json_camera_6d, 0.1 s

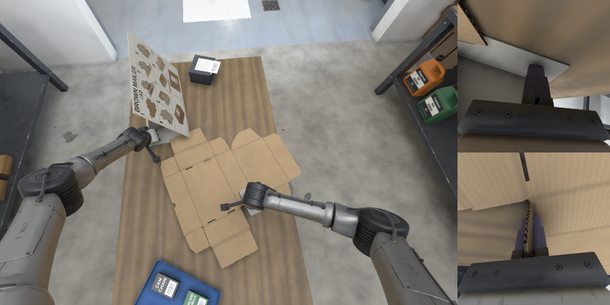R 79 201 818, -3 36 93, -43 -85 31, 2. L -342 -68 943, 5 -11 99, -95 30 8, 0. Base. Head 3 68. Camera 1668, 0 -38 -93
{"right": {"position": [0.079, 0.201, 0.818], "rotation": [-0.904, 0.390, -0.178, -0.428, -0.849, 0.311], "gripper": 0.002}, "left": {"position": [-0.342, -0.068, 0.943], "rotation": [0.309, 0.946, 0.095, -0.950, 0.303, 0.078], "gripper": 0.000}, "base": [0.000, 0.000, 0.000], "head": [0.058, 1.183]}

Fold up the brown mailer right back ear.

{"right": {"position": [0.090, 0.209, 0.818], "rotation": [-0.908, 0.387, -0.162, -0.419, -0.841, 0.342], "gripper": 0.000}, "left": {"position": [-0.342, -0.061, 0.955], "rotation": [0.306, 0.946, 0.111, -0.952, 0.300, 0.067], "gripper": 0.000}, "base": [0.000, 0.000, 0.000], "head": [0.058, 1.183]}
